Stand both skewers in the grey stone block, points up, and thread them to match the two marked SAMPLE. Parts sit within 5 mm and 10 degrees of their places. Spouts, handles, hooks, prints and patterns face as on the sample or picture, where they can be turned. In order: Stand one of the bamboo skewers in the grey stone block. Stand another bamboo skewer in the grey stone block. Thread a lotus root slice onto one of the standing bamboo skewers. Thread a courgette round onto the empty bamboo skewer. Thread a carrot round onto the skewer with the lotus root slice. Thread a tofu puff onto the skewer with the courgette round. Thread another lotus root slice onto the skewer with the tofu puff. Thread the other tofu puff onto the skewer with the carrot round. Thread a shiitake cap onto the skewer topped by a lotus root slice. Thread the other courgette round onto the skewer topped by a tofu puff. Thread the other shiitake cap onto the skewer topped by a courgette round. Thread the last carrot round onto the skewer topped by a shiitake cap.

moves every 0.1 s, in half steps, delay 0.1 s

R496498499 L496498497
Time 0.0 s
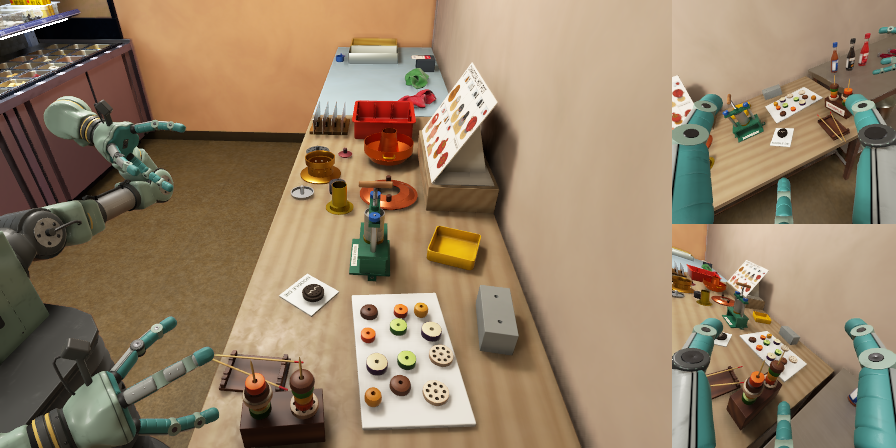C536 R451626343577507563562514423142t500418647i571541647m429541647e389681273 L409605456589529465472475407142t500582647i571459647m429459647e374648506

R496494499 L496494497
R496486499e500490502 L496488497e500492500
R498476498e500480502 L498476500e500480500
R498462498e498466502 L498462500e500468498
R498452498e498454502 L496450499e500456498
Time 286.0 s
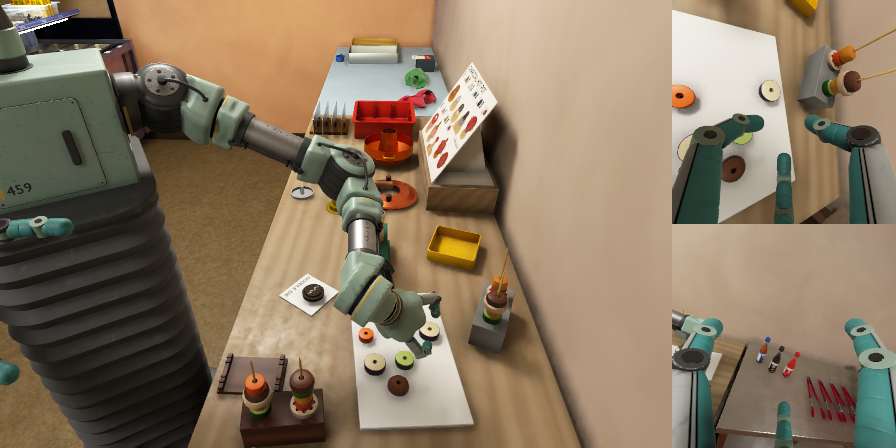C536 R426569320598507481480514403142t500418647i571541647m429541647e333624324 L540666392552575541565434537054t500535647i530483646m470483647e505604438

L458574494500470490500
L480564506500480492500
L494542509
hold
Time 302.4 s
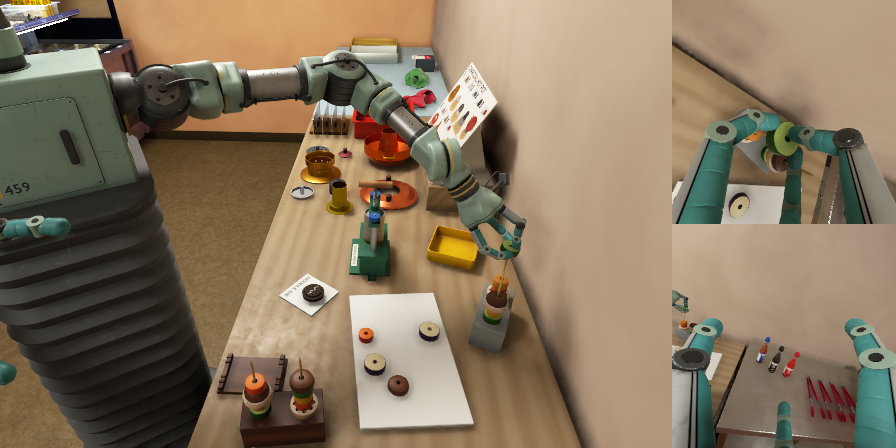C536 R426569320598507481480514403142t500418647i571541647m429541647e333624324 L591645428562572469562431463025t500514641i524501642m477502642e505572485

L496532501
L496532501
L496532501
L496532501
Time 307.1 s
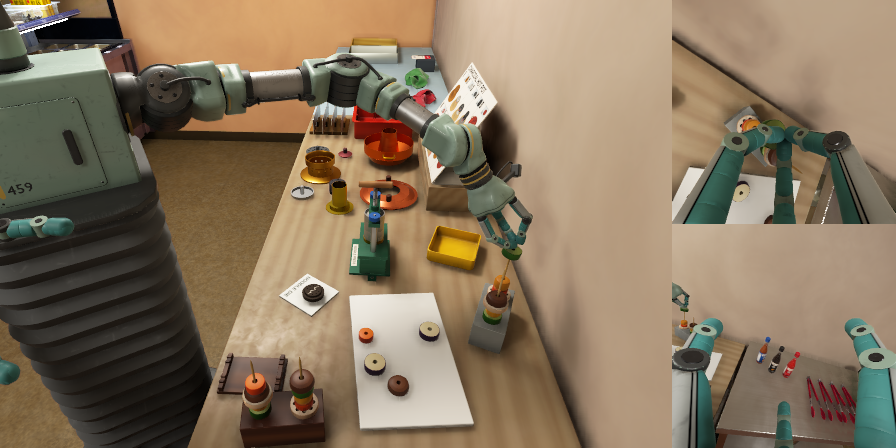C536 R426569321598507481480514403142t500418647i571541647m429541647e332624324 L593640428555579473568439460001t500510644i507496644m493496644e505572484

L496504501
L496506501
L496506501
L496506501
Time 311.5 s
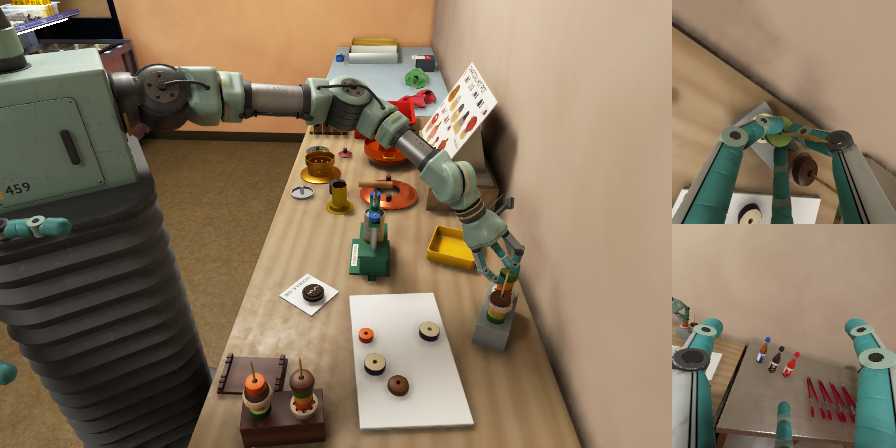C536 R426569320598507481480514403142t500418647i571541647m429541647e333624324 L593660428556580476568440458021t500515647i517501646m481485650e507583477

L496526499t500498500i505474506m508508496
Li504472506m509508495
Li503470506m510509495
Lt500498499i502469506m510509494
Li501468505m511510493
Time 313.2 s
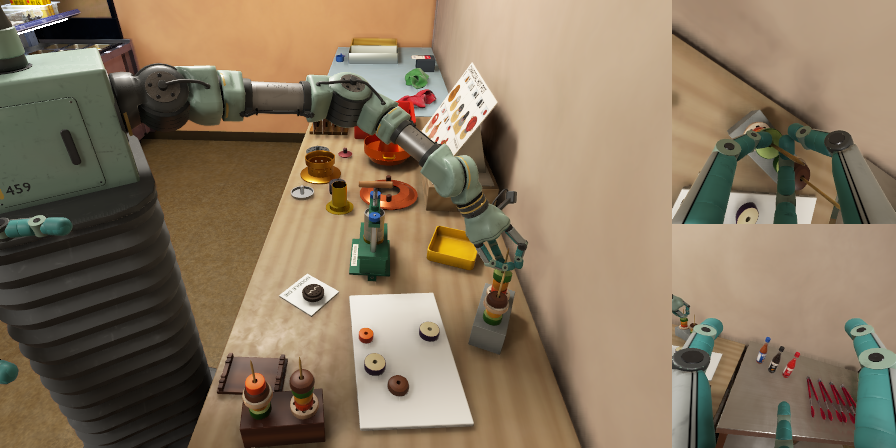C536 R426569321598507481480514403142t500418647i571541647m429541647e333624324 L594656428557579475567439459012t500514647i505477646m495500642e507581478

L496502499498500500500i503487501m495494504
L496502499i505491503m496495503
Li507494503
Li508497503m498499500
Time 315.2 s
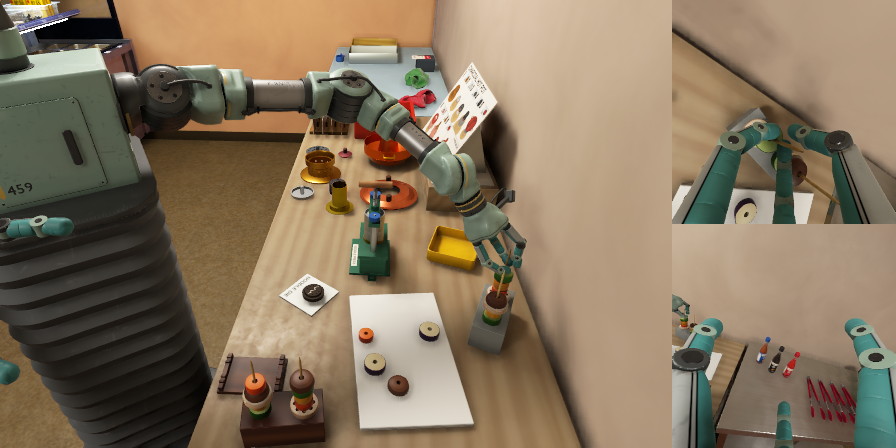C536 R426569321598507481480514403142t500418647i571541647m429541647e332624324 L593655428557578474567438460012t500514646i512493647m488493647e507579480

L484498501498500500500
L488498500
hold
hold
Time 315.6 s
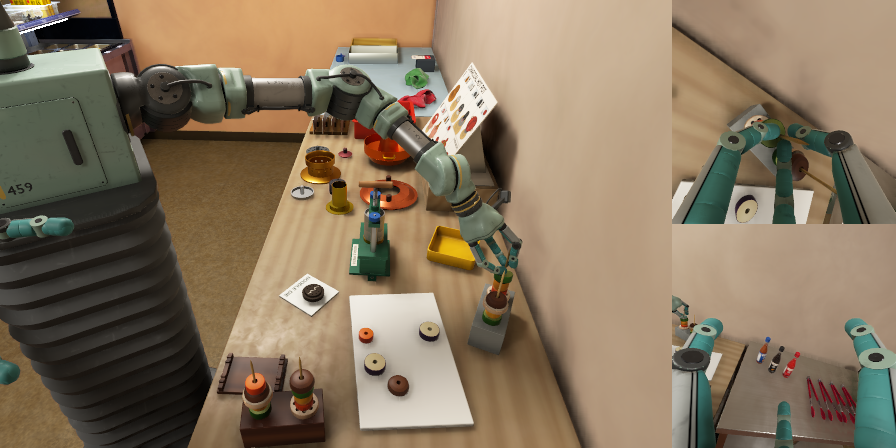C536 R426569321598507481480514403142t500418647i571541647m429541647e332624324 L591656428557578473567437460012t500514646i512493647m488493647e506578481

hold
hold
hold
L498496502
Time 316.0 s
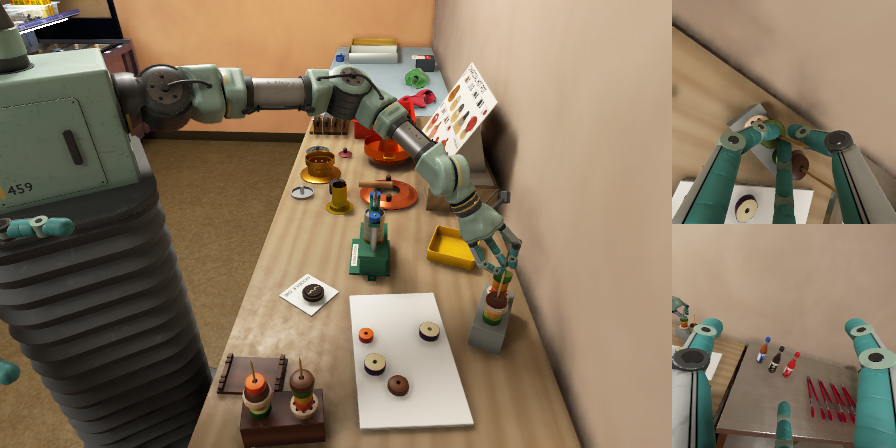C536 R426569321598507481480514403142t500418647i571541647m429541647e332624324 L591656428557578473567437460012t500514646i512493647m488493647e506578481

L500498502
L500502502
L500506500
L500508500
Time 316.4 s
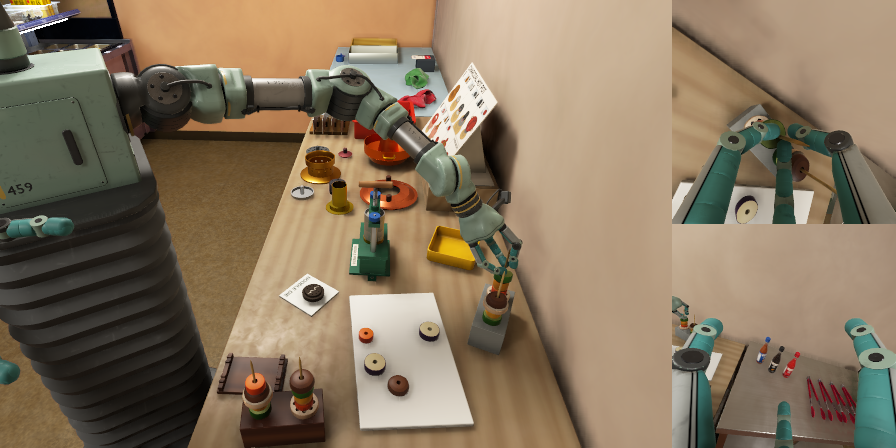C536 R426569321598507481480514403142t500418647i571541647m429541647e332624324 L591656428557578473567437460012t500514646i512493647m488493647e506578481

L498510500
L498510502
L496510501
L496512501
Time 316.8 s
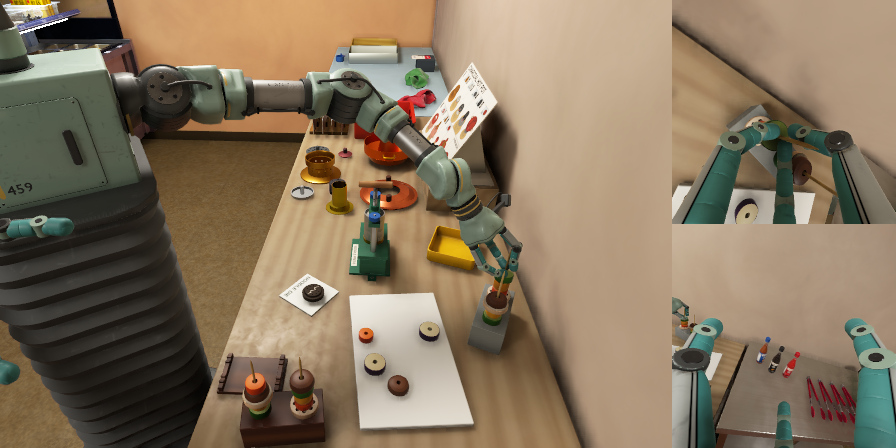C536 R426569321598507481480514403142t500418647i571541647m429541647e332624324 L592658428557578473567437461011t500514646i512493647m489495646e506580480

L496512501m499497501
L498516502
L498518502
L498520500m498494502
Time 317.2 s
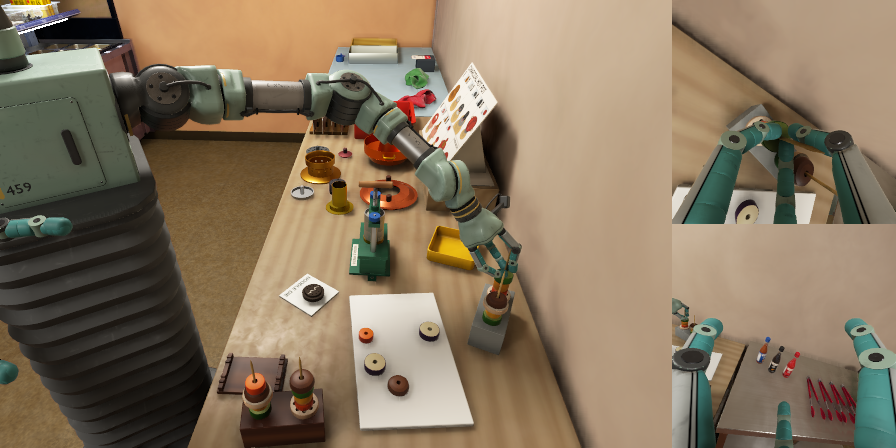C536 R426569321598507481480514403142t500418647i571541647m429541647e332624324 L592659428557577472567437461009t500514647i511495646m490497645e507580480

L498522500t500499500i501497502m498492503
L498524500i501495502m497491503
L496526501i502494503m497490504
L496526501i503492503m496489504
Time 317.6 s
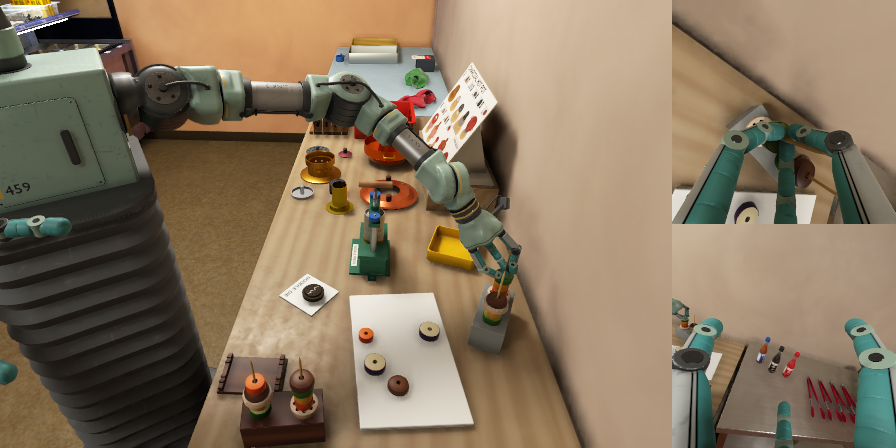C536 R426569320598507481480514403142t500418647i571541647m429541647e333624324 L592660428557577472567436461007t500514647i509498644m490498644e507581479

L496528501i504491504m496488505
Lt500498500i504489504m495487505
Li505488505m494486506
Li505487505m494484506
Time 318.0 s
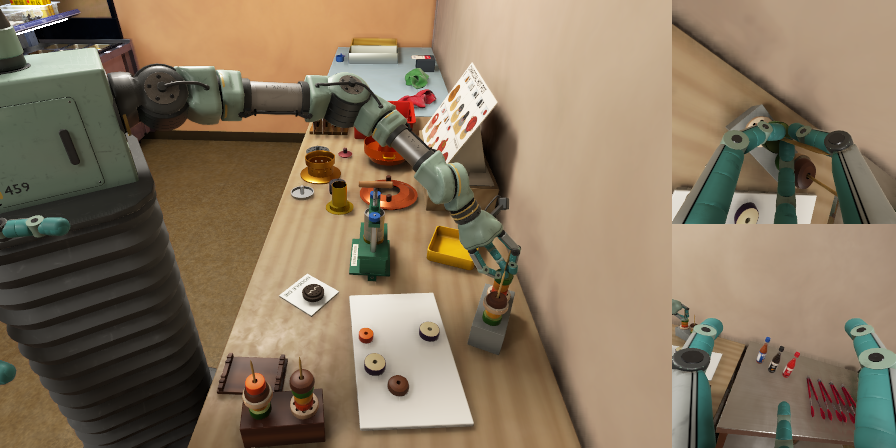C536 R425569320598507481480514403142t500418647i571541647m429541647e333624324 L592660428558577472566436461006t500514647i510498644m491499644e507582479

Lt500498499i506486505m493483506
Li506485505m493482506
Li506485505m492482506
Li507484505m492481506
L496520501i507483505m491480506
L496510501i507483506m490480507
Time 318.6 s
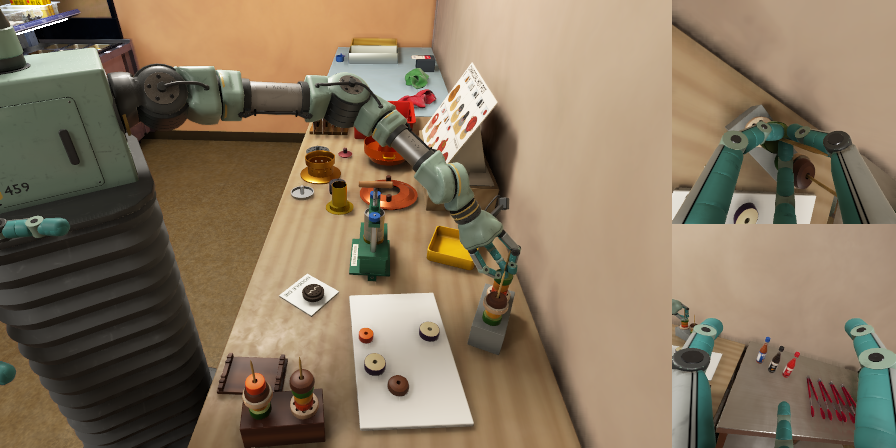C536 R425569320598507481480514403142t500418647i571541647m429541647e333624324 L592660427558577472566436462006t500513646i510497645m491497645e507582479

L496502501i508482506m490479507
L496498501t500501500m489480506
L496498501
L493498503t500504500i511487504m486483504
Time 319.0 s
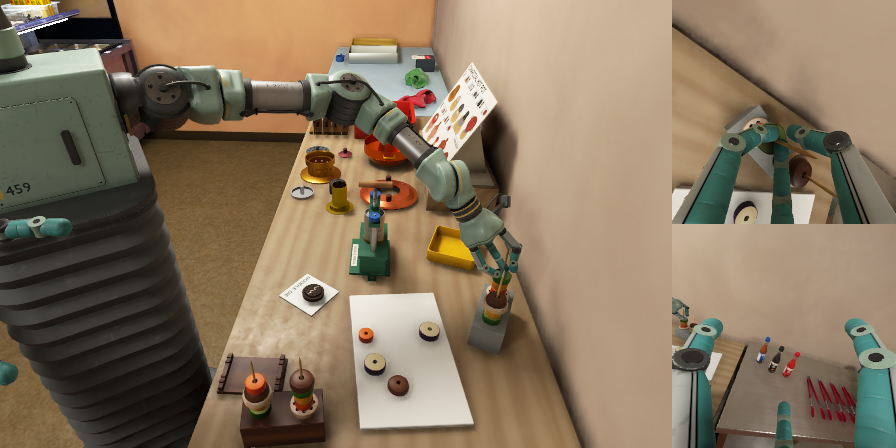C536 R426569320598507481480514403142t500418647i571541647m429541647e333624324 L592658427557577472567436461012t500513646i510490647m491490647e507581479

L493500503t500505501i512487503m485484504
L493498503t500504500i511488502m486485503
L494482501t500502500i509491501m486490503
L494460499t500503500i508492501m486491502
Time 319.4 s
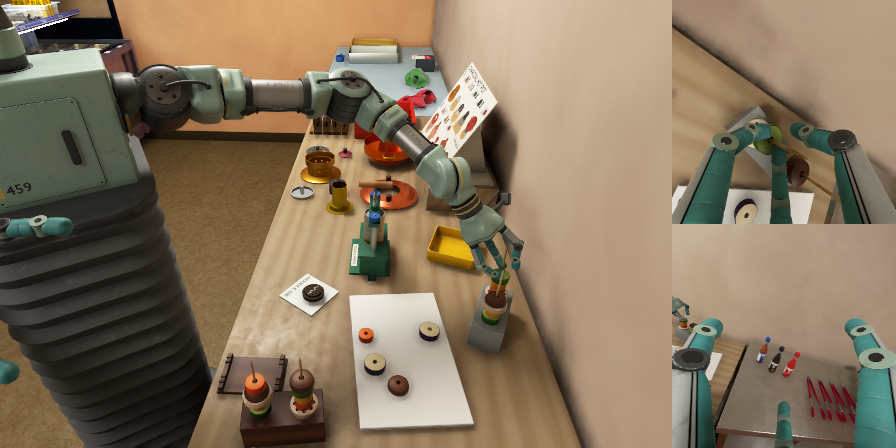C536 R426569321598507481480514403142t500418647i571541647m429541647e333624324 L592657428557577473567437461028t500517647i517482649m484483648e506580480

L496434499t500511500i514491499m480490500
L496408499t500518500i514500497m478490496
L490396500t500517500i509504497m492502497
L476400495500502500500i504506498m501507498
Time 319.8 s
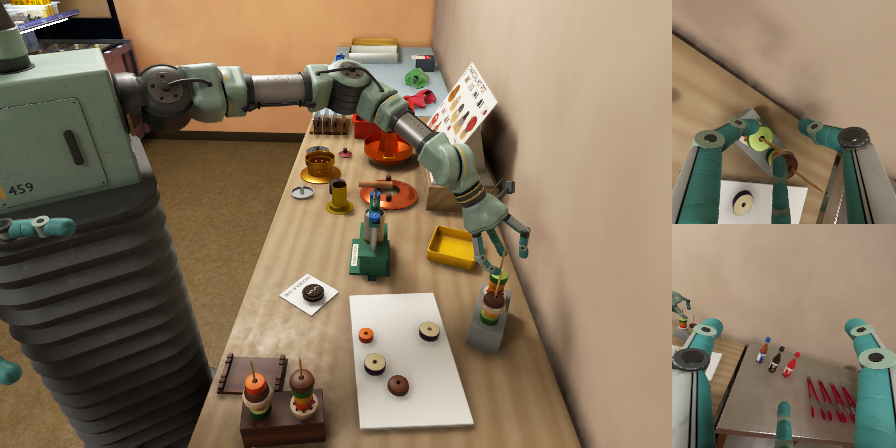C536 R427569321598507481480514403142t500418647i571541647m429541647e333624324 L592648428557578473567437460061t500530647i531476648m463472648e506575483

L454422473500504502500t500504500
L429454447499506506500m505505500
L411492424498508508500i499501500
L403522412500508510500
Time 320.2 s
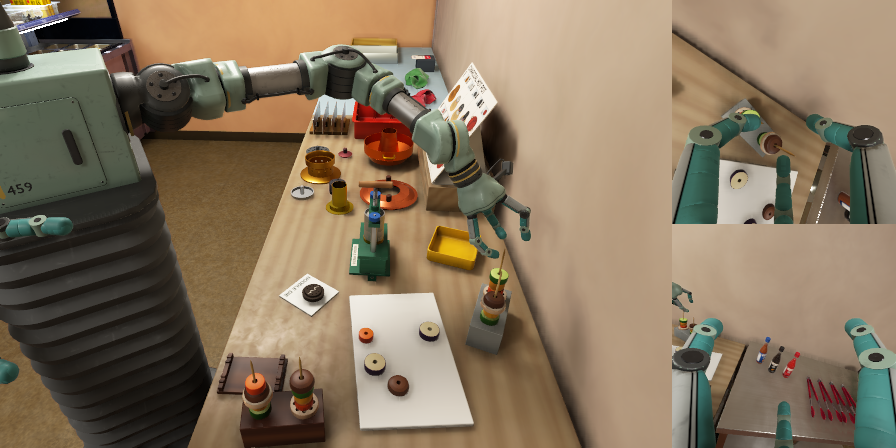C536 R426569321598507481480514403142t500418647i571541647m429541647e332624324 L585636423555579472567438459060t500537647i533481646m467480647e504569487

L401544410500508508500
L399556411498506508500
L396560417497506504500
L393562420
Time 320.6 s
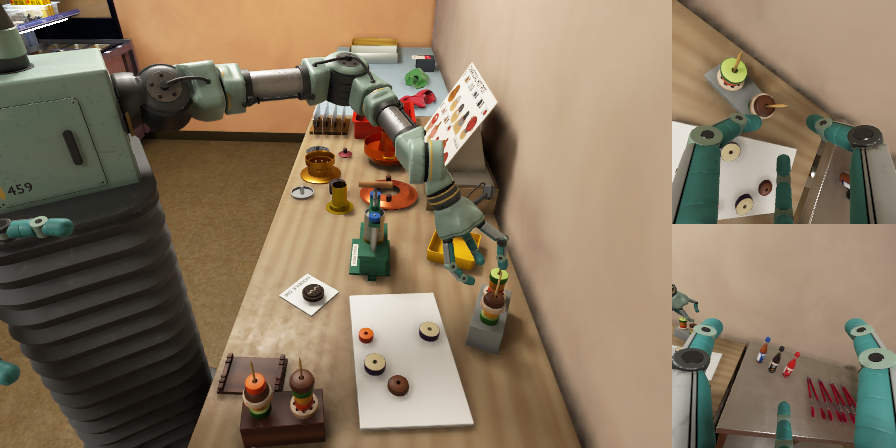C536 R426569320598507481480514403142t500418647i571541647m429541647e332624324 L570643408550581469568441457059t500537647i532481646m468481647e505572485

L390564426496504499500
L389564430
L386566437494502497500
L383568441493500493500
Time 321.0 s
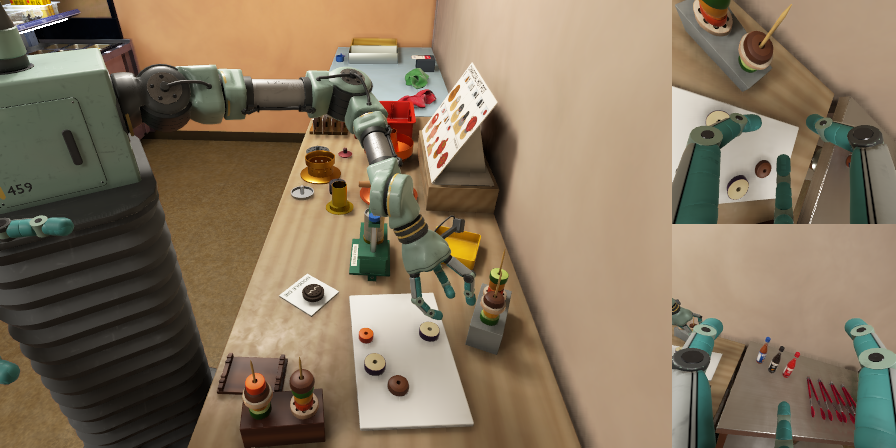C536 R426569321598507481480514403142t500418647i571541647m429541647e332624324 L553654396549580467567441456058t500537647i532481646m468481647e507579480

L382572447492498488500e501574455
L386576449492498486500
L399580452492496486500
L419582454492496486500
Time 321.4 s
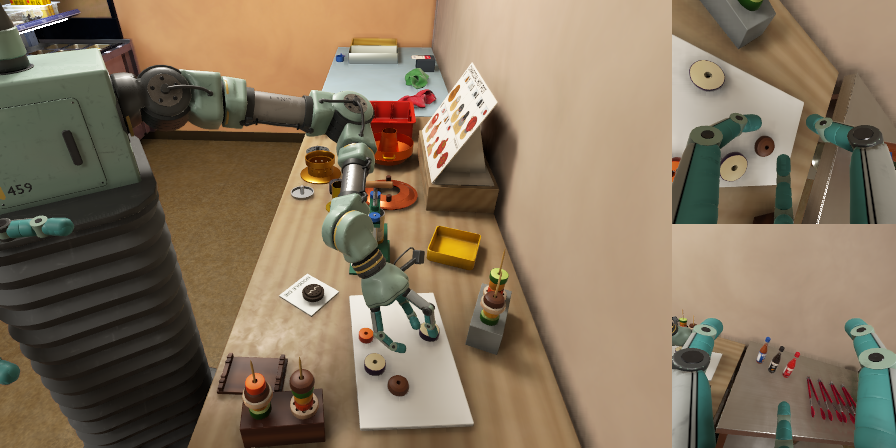C536 R426569321598507481480514403142t500418647i571541647m429541647e333624324 L535666388554576465564435459058t500537647i532481646m468481647e507589474

L451578460
L479568470495498493500
L498546481
hold
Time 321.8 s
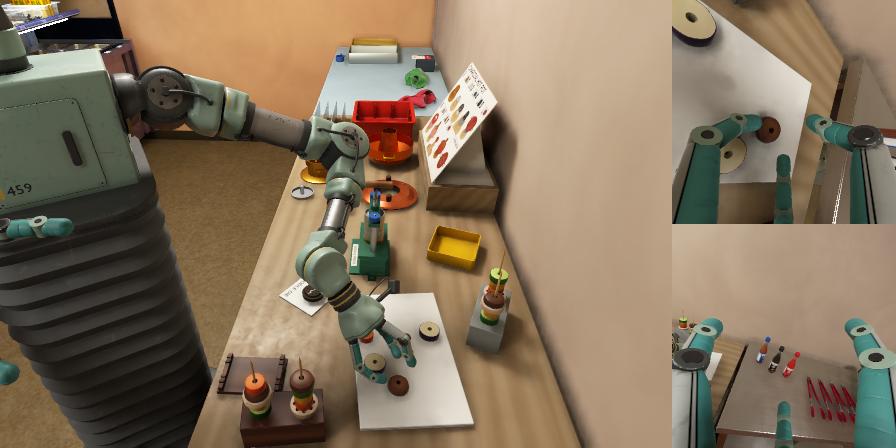C536 R426569320598507481480514403142t500418647i571541647m429541647e333624324 L528678381559572463561431462058t500537647i532481646m468481647e504603466

hold
hold
hold
L510508492
L521518484
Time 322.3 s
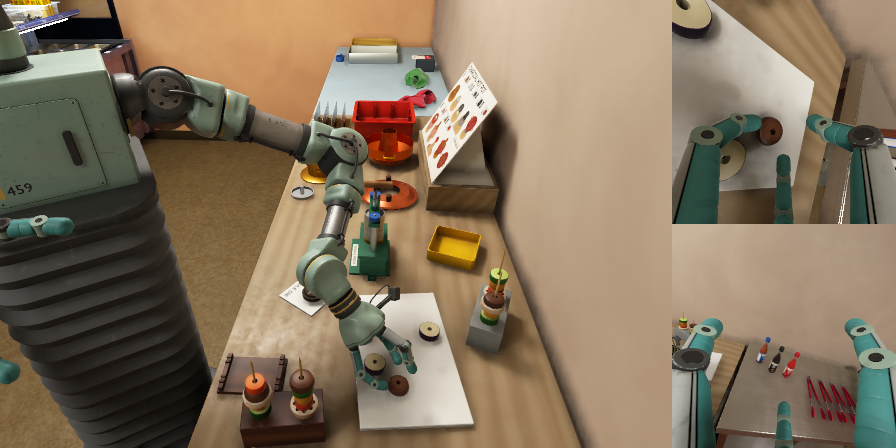C536 R426569321598507481480514403142t500418647i571541647m429541647e333624324 L528680380559572463561430462058t500537647i532481646m468481647e504606464

L521530484502500500500
L514534489
L505526497
hold
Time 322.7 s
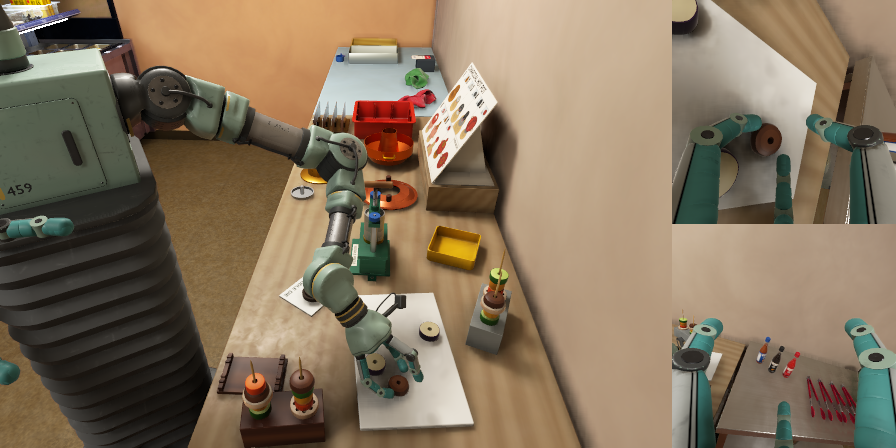C536 R426569320598507481480514403142t500418647i571541647m429541647e333624324 L531684378559572463561431462058t500537647i532481646m468481647e503608462

hold
Lt500496500i497502500m504502500
Lt500488500i490506500m511506500
Lt500488500m511506500
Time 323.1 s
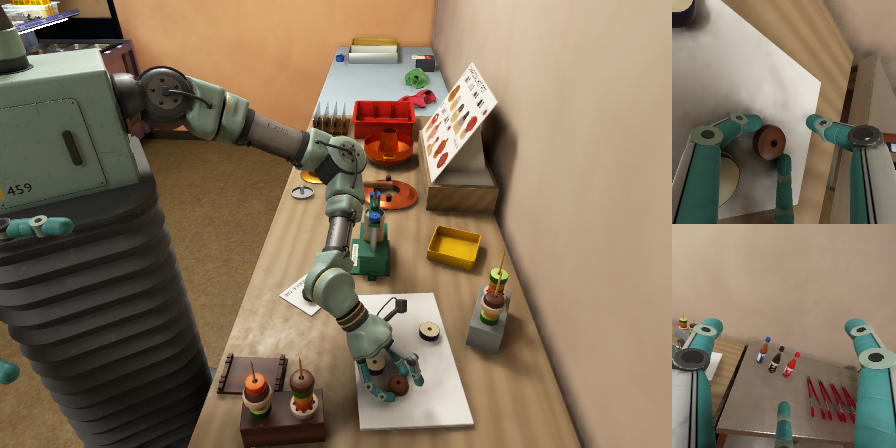C536 R426569321598507481480514403142t500418647i571541647m429541647e333624324 L532686378559572463561431462057t500536647i531482646m468482647e502609461

Lt500488500i490506500m511506500
Lt500500499i498501499m503501498
Lt500498498i492503497m509503496
Lt500495496i486506493m515506492
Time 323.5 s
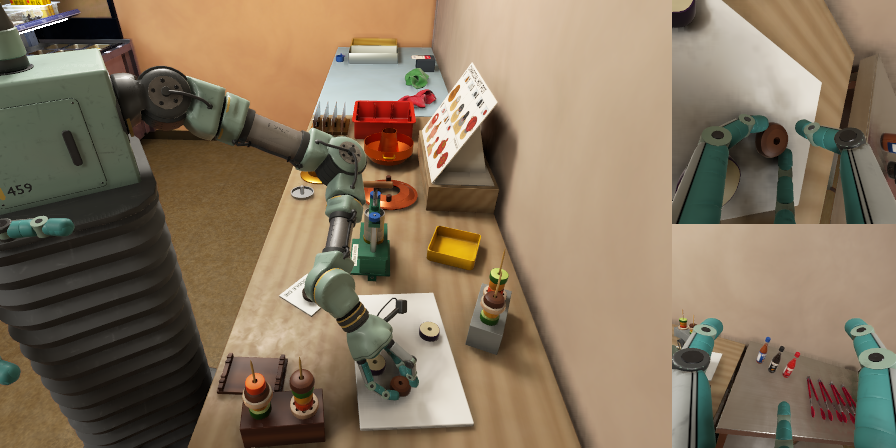C536 R426569320598507481480514403142t500418647i571541647m429541647e333624324 L532687378559572464561431462039t500523647i527487648m475488648e502610461

Lt500490495i482508491m518508491
Li482507492m517507492
Lt500496498
Lt500499500i484504494m516503494
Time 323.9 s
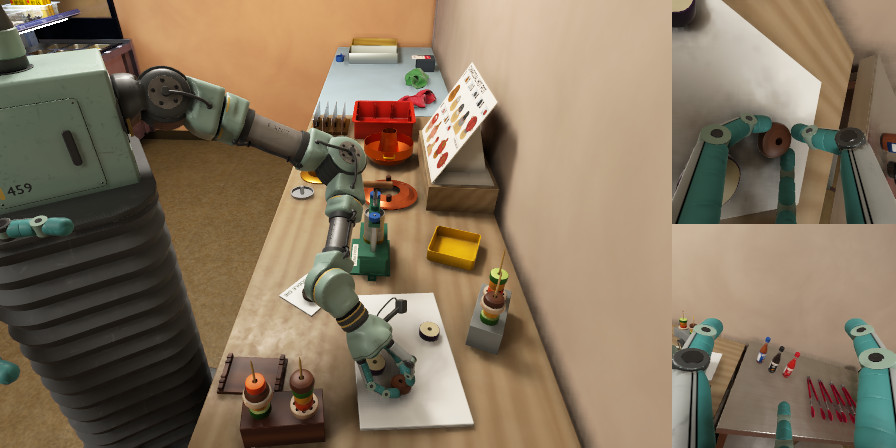C536 R426569321598507481480514403142t500418647i571541647m429541647e333624324 L532687378559572464561431462030t500517642i525491645m476492645e502610461

hold
hold
hold
hold
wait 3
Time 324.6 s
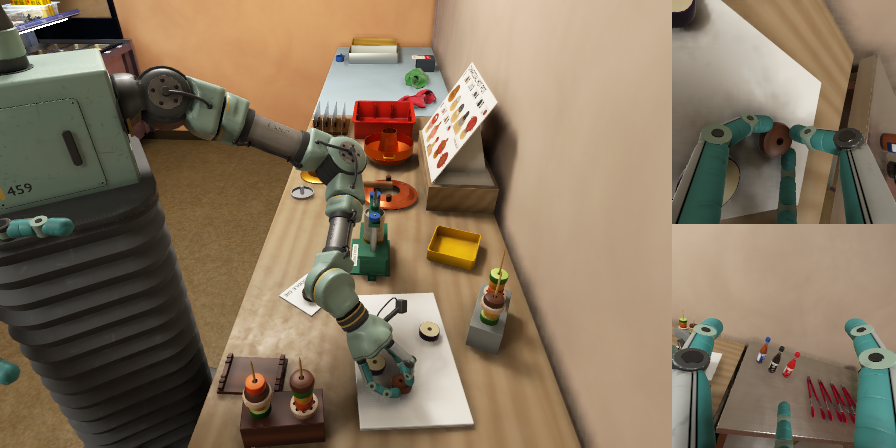C536 R426569321598507481480514403142t500418647i571541647m429541647e333624324 L532687378559572464561431462029t500516642i525492645m476493644e502610461

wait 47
L500480502
L503464507
L513442517500498500500
L521430529502498502500
L538418548
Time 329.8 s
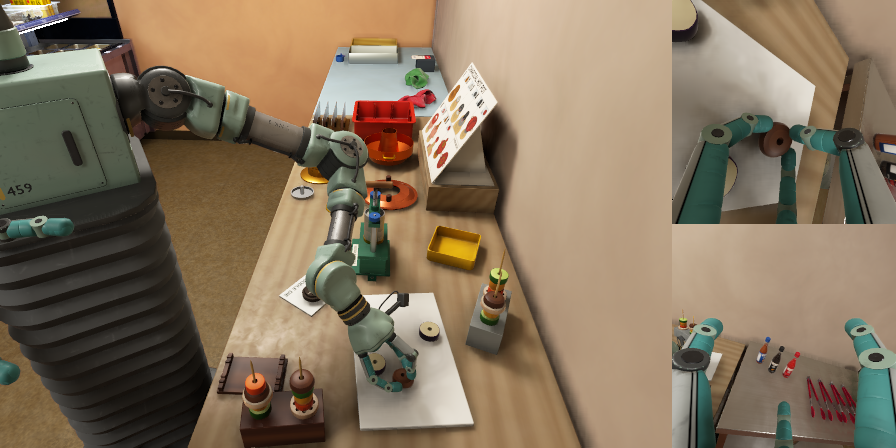C536 R426569320598507481480514403142t500418647i571541647m429541647e333624324 L533681379559572464561431462029t500516642i525492645m477493644e503607462

L549412562502498502500
L560410577502496502500
L568412582503496505500
L571416587503494505500
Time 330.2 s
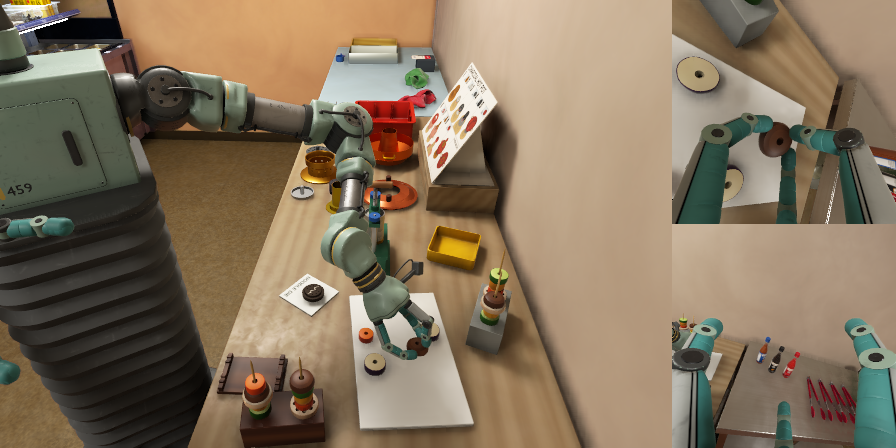C536 R426569321598507481480514403142t500418647i571541647m429541647e333624324 L541668389558574465563432462029t500516642i525492645m477493644e506595471

L571418587503496505500
L570418589501496504500
L570416589501496504500
L570416589503494505500
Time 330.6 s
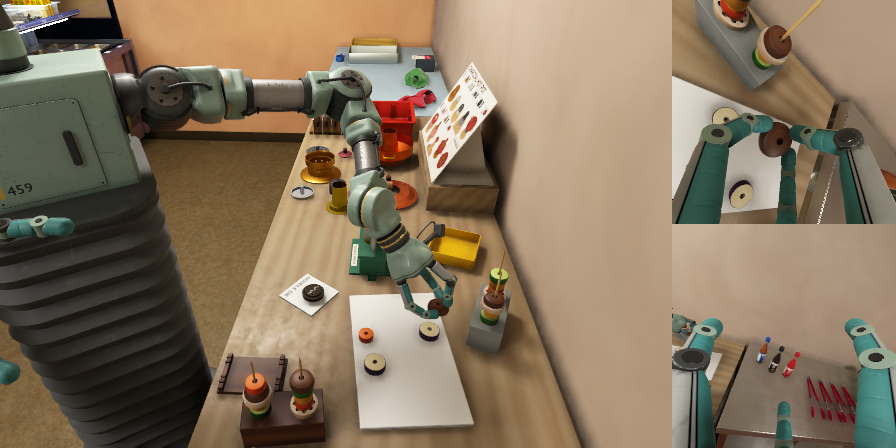C536 R426569321598507481480514403142t500418647i571541647m429541647e333624324 L552656403557576468566435463029t500516642i525492645m477493644e506579481

L570416589503494505500
L570418589503496505500
L573420587501496504500
L574428582501496504500
